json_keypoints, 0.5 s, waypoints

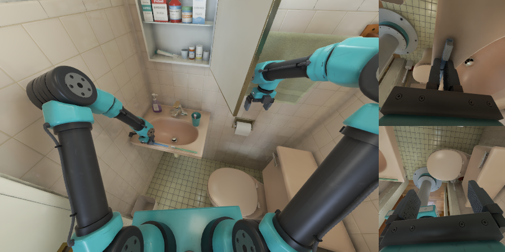R 553 -381 280, 0 0 -100, -1 -100 0, 94. L 555 236 -8, 3 -15 -99, 95 -29 8, 11. Camera 48 -4 711, 67 -3 -75, -5 -100 0
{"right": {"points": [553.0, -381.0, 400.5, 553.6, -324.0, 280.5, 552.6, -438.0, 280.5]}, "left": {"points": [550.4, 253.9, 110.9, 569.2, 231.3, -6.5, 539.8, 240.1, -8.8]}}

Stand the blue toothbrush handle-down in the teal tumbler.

{"right": {"points": [553.1, -381.1, 400.5, 553.1, -324.1, 280.5, 553.1, -438.1, 280.5]}, "left": {"points": [564.7, 241.2, 167.7, 578.3, 219.6, 50.0, 559.2, 225.3, 48.5]}}
